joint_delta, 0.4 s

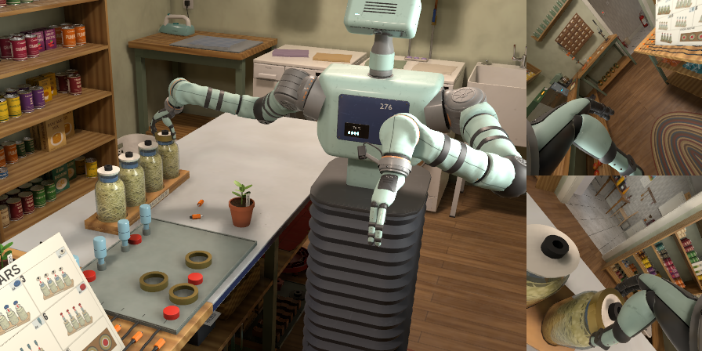R joints -48 33 76 90 61 -91 54, -150 -762 181, -18 3 -98, -14 -99 -1, 66, tips 13 0 104, 18 78 105, 3 79 105. L joints 71 39 -42 98 85 -118 96, 554 109 323, 0 0 -100, -100 0 0, 81, tips 13 10 103, 18 -89 104, 3 -90 105. Torso joints 314. Base. Camera 1678 261 901, -87 -31 -39, -34 94 2

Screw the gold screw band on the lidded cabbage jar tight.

R534520486473460421642484t502542493i499472498m500484498 L502498498500501497503500 B500500500
